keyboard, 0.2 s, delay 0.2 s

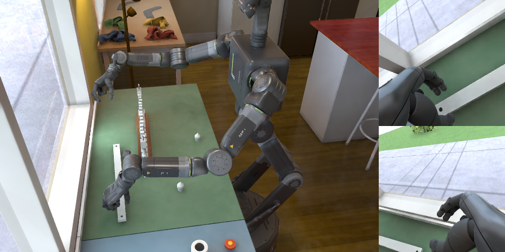R -415 872 1411, 19 68 -71, -98 6 -20, 42, tips 15 19 124, 24 76 125, 7 76 125, -10 40 66, -21 39 60. L -274 1030 886, 15 98 12, 96 -18 22, 43, tips 15 -18 124, 23 -76 125, 6 -75 125, -10 -40 66, -21 -39 59. Base. Camera 1893, 0 59 80, 100 0 0

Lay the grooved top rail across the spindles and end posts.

R> d13 f27 s34 i8 q1 j1
